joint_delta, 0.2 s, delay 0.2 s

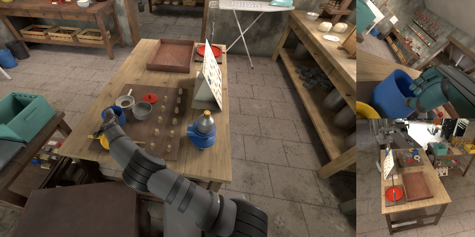R joints -62 72 -35 56 -56 11 100, 607 437 105, 43 12 -90, 86 25 44, 16, tips 12 25 105, 18 53 106, 4 53 105. Torso joints 571. Base. Head -6 49. Camera 17 152 740, 66 -7 -75, -10 -99 0

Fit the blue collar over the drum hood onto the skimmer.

R497551470473506489539501t500500500i500500500m500500500 B500500500
